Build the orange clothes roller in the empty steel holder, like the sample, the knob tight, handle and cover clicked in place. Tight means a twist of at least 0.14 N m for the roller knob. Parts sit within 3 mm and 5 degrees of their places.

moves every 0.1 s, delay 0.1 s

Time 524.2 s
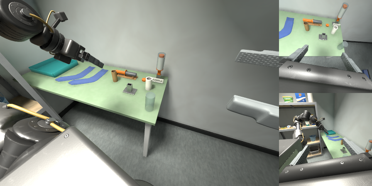C541 R538519283418507557556483581110e645549233 L452546351538573557585496448110e369507288

hold
B500500497
B499500488
B498500475
R501500499 B497500462
L502499500 B496500451
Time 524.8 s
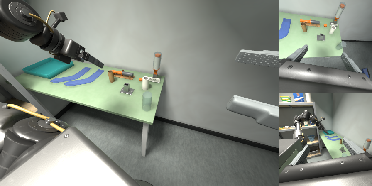C541 R538519283418507557556483581110e645549235 L452546351538573557585496448110e368508286

B495500442
B494500435
B494500428
L501500499 B494500424
R501500499 B494500421
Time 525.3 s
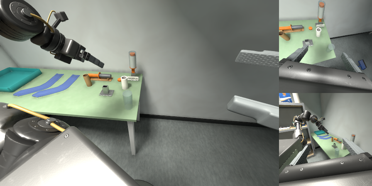C541 R538519283418507557556483581110e645549233 L452546352538573557585496448110e369507288

L501500500 B493501421
B493500423
B494500426
R499499500 B495500433
B495500438
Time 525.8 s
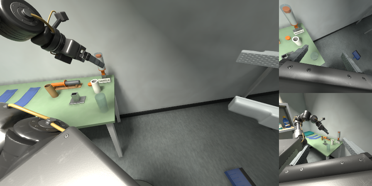C541 R539519283418507557556483581110e645549233 L452546352538573557585496448110e369507289

B495500448
L499500499 B497500460
R499500500 B498500472
L498500500 B499500484
hold
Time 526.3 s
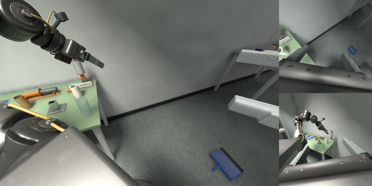C541 R538519283418507557556483581110e645549234 L452546351538573557585496448110e369507288

R499500500
hold
hold
L500500500
hold
hold
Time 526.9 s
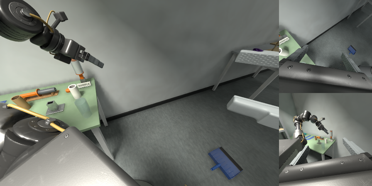C541 R538519283418507557556483581110e645549233 L452546351538573557585496448110e369507288

L495500502500500502460
L488501504499501504460
L477501508498502508460
L466502511497502511460
L456502515496502515460e505486488
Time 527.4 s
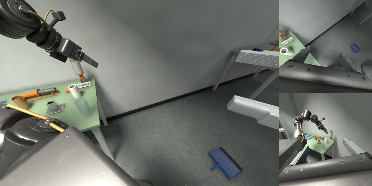C541 R538519283418507557556483581110e645549233 L445546354533577555585501447086e369508288

L449503517495503518468e511476484
L445502519495503520500e514474488
L445502519495503519500e514479496
L444502520495503519500e515479501
L444503519495503519500e521472499
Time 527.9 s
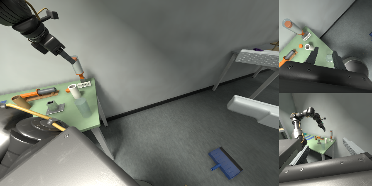C541 R538519283418507557556483581110e645549233 L419548363511588546578521441047e373499283

L444505519496503520500e521473502
L447507518496503519500
L450515518496503517500
L453525517497502515500
L457534516497502513500
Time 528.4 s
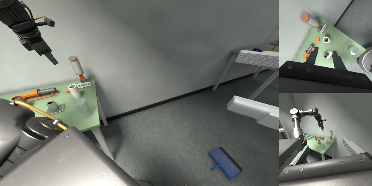C541 R538519283418507557556483581110e645549233 L392553372486591539565538434047e381490286

L460539514498502512500
L463542514498502512500
L464544514498502511500
L463544514498501511500
L463544514498502511500
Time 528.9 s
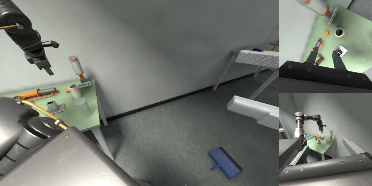C541 R538519283418507557556483581110e645549233 L372573379469588536554547430047e378498296

L463544514498502511500
L464543514498502511500
L464544514498502511500
L463544514498502511500
L464544514498502511500
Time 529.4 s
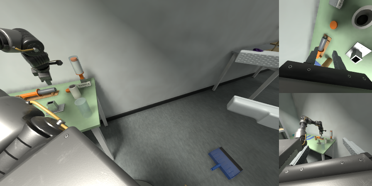C541 R538519283418507557556483581110e645549233 L353594386454583533542553426047e375509307

L466541514498501510500
L470537513498501509500
L475531510499501508500
L483521507500501505500
L490512504500501503500
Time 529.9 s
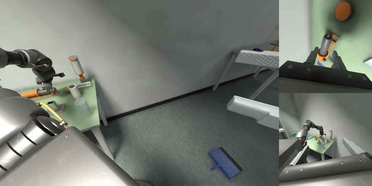C541 R538519283418507557556483581110e645549232 L338613391442576531532555423047e375524318

L496505502
hold
hold
L501500500
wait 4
L501500500
hold
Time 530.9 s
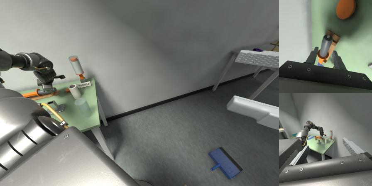C541 R538519283418507557556483581110e645549233 L336615392441575531531556423047e375527320

hold
L500499500
hold
L499501501
L497504502
L493508503
L490513505
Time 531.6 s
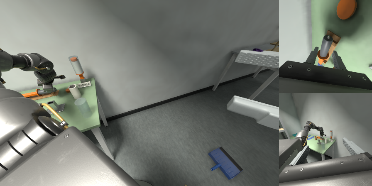C541 R538519283418507557556483581110e645549233 L335616393441575531531556423047e375528320

L487516507
L486517507
L488515506
L491510504
L495505503
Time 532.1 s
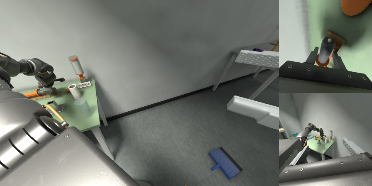C541 R538519283418507557556483581110e645549233 L329623396441575531531556423047e375536323

hold
hold
hold
L500500500500500501460
L500500500500500500460
L500500499500500500460
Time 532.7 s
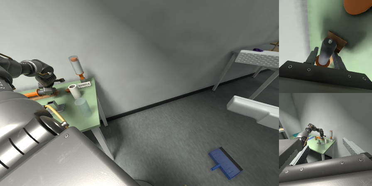C541 R538519283418507557556483581110e645549233 L328624396441574531530556423047e375538324

L500499499500500500460
hold
L500499500
L500496500
L500491500501499500500
L500481500
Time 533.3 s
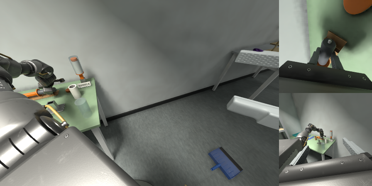C541 R538519283418507557556483581110e645549233 L328624396441575531530556423035e375537323

L501470500502499499500
L501457500502499499500
L500448499503498499500e500471487
L501446499504497499500
L502450498505496498500
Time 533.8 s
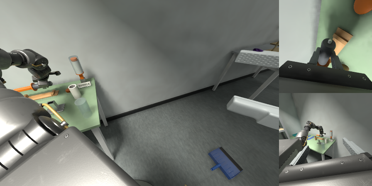C541 R538519283418507557556483581110e645549233 L329608396442574532533558426035e375527320

L504458496507494497500
L506466493510492496500
L509476490512491495500
L511482488513489494500
L511485488514489494500
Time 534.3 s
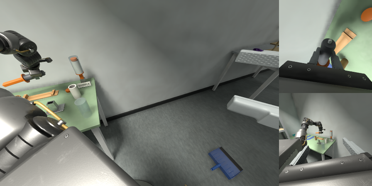C541 R538519283418507557556483581110e645549233 L331588394442573537544566439035e374515311

L511486488515489494500
L512486488515489494500
L512486487515488493500
L511486487515488493500
L511486488515488494500
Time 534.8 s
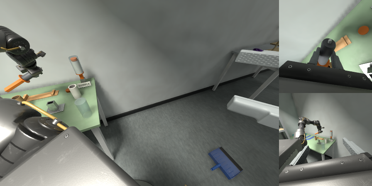C541 R538519283418507557556483581110e645549233 L337581388442569544562572468035e371511300

L511486488515488494500
L511486487515489494500e495499483
L511487487515489493500
L511488487514489493500
L511489488514488494500
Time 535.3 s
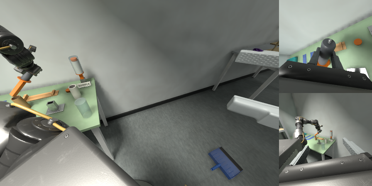C541 R538519283418507557556483581110e645549233 L342574381440563549573568501035e369510291

L512491488515488494500
L512493487515488494500
L511495486515489493500
L510496487515489493500
L510496487515488494500e507487500
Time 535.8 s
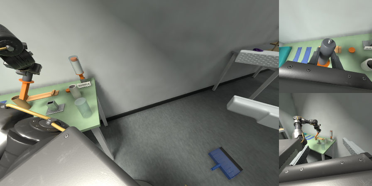C541 R538519283418507557556483581110e645549233 L348570375437557553577555533035e369508286

L511496487515488494500e513480504
L512495487514488494500e514479505
L512495486515488493500e518476507
L511496486515488493500e519476510
L510497486515488493500e518480512
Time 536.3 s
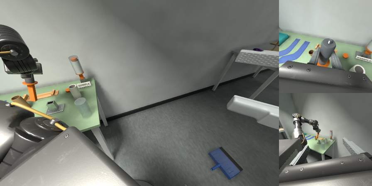C541 R538519283418507557556483581110e645549233 L354568368432550553572534560035e374499287

L511496487515488493500e523478515
L510498487514489494500e527476518
L510501488513490495500e525482521
L508505490511492495500e520489522
L505508493508494496500e518494522
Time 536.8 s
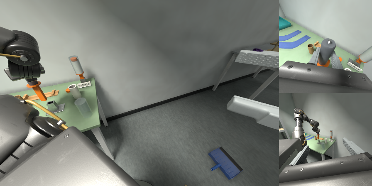C541 R538519283418507557556483581110e645549233 L359567361427544552561509579035e385489295

L502509496504496498500e515495520
L501508498e512497515
L501505499e508498510
L501503499
hold
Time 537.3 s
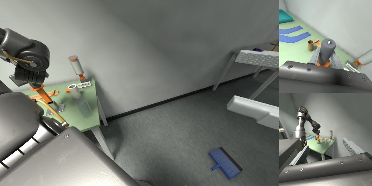C541 R538519283418507557556483581110e645549233 L361571359425543550556501583035e392486304

hold
L500500500501500500500
hold
hold
L499501499
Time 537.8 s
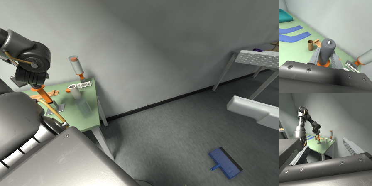C541 R538519283418507557556483581110e645549233 L361571359425543551556500583035e393487305

L499504499500499500500
L499506500
L500509500
L500517500
L501525500e510514532
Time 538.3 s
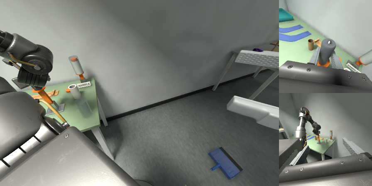C541 R538519283418507557556483581110e645549233 L360574359425543550556500583035e393488308

L500531500e517517541
L500531500e515520540
L500527499e514520535
L500521499e516517530
L501516500e513514523
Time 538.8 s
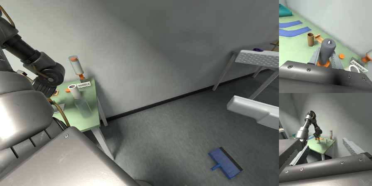C541 R538519283418507557556483581110e645549233 L360588359425542550556500583035e399497325

L500518499e504514514
hold
hold
L500512499
L500506499
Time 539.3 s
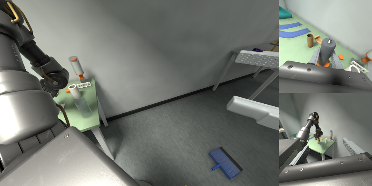C541 R538519283418507557556483581110e644549234 L359588360424539552556500583035e403500334

L500502499
L500498499
L500497499
hold
hold
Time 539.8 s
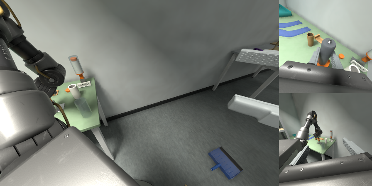C541 R538519283418507557556483581110e645549233 L360588359425542551556500583035e402496328

L500496499500500500525
hold
hold
L501500500
L500500501
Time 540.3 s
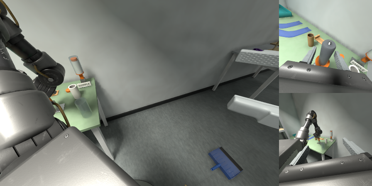C541 R538519283418507557556483581110e645549233 L360587359425542551556500583060e402496327

L500496501
L500489500
L500478499
L501469499500500499503
L503462501499501499500e483474446
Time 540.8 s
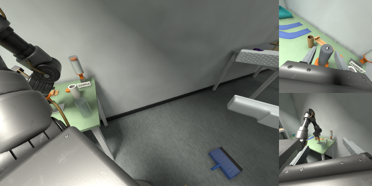C541 R538519283418507557556483581110e645549233 L360581359425542551556500583060e401492321

L505461504497503498500e473483438
L509467508495505496500e469494441
L513475512494507494500e471503451
L517483516492509492500e473511462
L521490518490511491500e479512474
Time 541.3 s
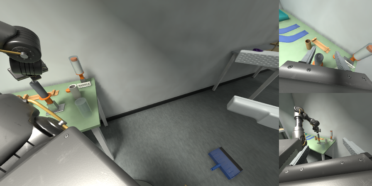C541 R538519283418507557556483581110e645549233 L365565363432551553562502578063e389485294

L522498519489512491500e485512486
L522506519490512491500e484517497
L521518518491511491500e480525508
L521528517492510492500e482527516
L520540516492509493500
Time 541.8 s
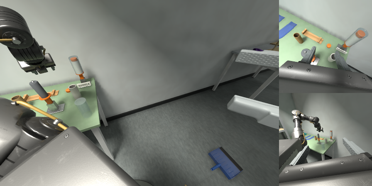C541 R538519283418507557556483581110e645549233 L375567371450568554576504565063e379493289

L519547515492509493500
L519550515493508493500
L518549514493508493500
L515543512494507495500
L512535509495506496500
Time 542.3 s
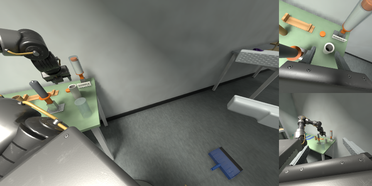C541 R538519283418507557556483581110e645549233 L385592380469581549586502552063e373508301

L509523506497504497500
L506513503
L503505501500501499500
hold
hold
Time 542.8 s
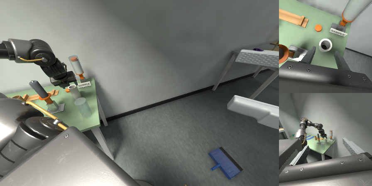C541 R538519283418507557556483581110e645549233 L388601382474584547588500547063e372515306

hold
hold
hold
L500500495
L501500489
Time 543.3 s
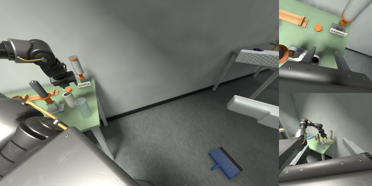C541 R538519283418507557556483581110e645549233 L388601382475584547588500547063e372515306

L502500479
L503499471
L503500466
L503500467
L502500475
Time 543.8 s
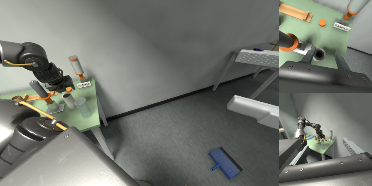C541 R538519283418507557556483581110e645549233 L389601369474584548588500547063e371511300

L501500485
L500500493
L500501496
hold
hold
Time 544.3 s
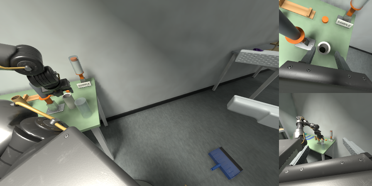C541 R538519283418507557556483581110e645549233 L390601363474584547588500547063e371508295

hold
L501500497500500500497
L501502495
L499508496
L497515499499500499497
L494523506
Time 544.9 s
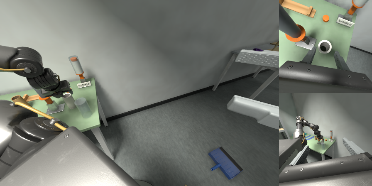C541 R538519283418507557556483581110e645549233 L390603362475584547588500547057e370509295

L492528512500500500500
L492530515
L493527514
L494519511
L496512507
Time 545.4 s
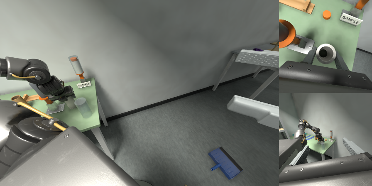C541 R538519283418507557556483581110e645549233 L386616368475585547588500547057e368518300

L498505503
hold
hold
L500499500500500500497
L500500500500500500496
L500500500
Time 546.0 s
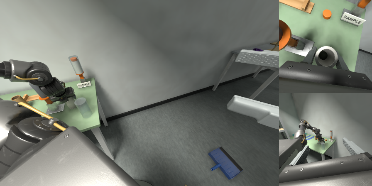C541 R538519283418507557556483581110e645549233 L385618369475585547588500547057e367521302

L500500500500500500497
hold
hold
L500500500500500500497
hold
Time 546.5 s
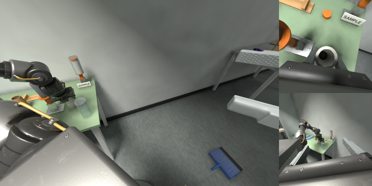C541 R538519283418507557556483581110e645549233 L385619369475585547588500547050e367521302

L501499500
L501494500
L500488500
L499476499
L500465499
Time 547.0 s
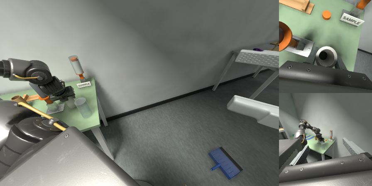C541 R538519283418507557556483581110e645549233 L385616369475585547588500547048e368520301

L500454499
L500447500
L500444500
L500443500
L499444500500499500500
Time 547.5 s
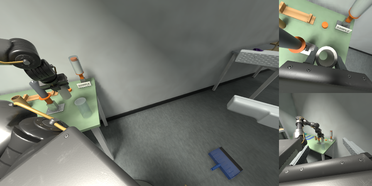C541 R538519283418507557556483581110e645549233 L385594369475585547588500547048e371507292

L497444499
L493446498500498500500e510479478
L487447497500498500500e503490480
L478455494500497500500e499496480
L470465491500497500500
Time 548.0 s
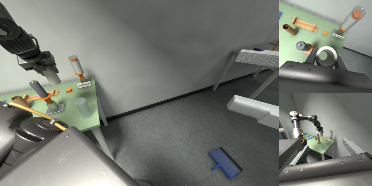C541 R538519283418507557556483581110e645549233 L383568368474585547587500549048e376495282

L464479489500497500500
L462489488500498500500
L464499489
L471505491
L481507494
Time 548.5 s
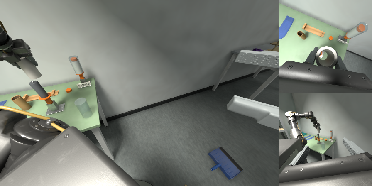C541 R538519283418507557556483581110e645549233 L366556363472585545585500552048e374497272

L491505497
L497503499
hold
hold
hold
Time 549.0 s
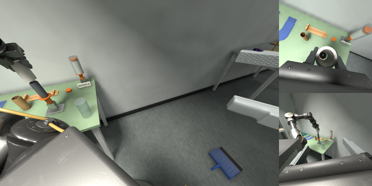C541 R538519283418507557556483581110e645549233 L360558361472585545585500552048e372499269

L500502500500499500496
L500505500500499500509
L500508500
L500509499500500500497
L500513499500500500509
L501518500500500500509
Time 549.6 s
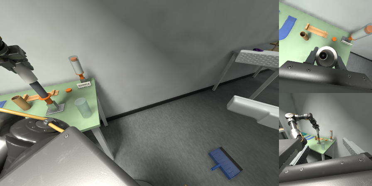C541 R538519283418507557556483581110e645549233 L360561361472585545585500553048e371500270

L500526500500500500509
L500534500
L500538500
L500540500
L500536500
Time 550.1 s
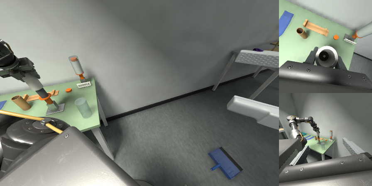C541 R538519283418507557556483581110e645549233 L360575361472585545585500553049e367508271

L500531499
L500521499
L500513500
hold
hold
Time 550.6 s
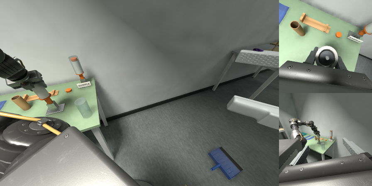C541 R538519283418507557556483581110e645549233 L360589361472585545585500553048e364514273

hold
hold
L500500500500500500527
hold
hold
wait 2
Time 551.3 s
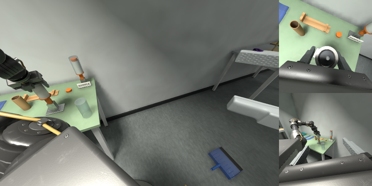C541 R538519283418507557556483581110e645549233 L360589361472585545585500553074e363515274

hold
L501497498
L502493497
L504484493
L506473490
L508465489499501500497
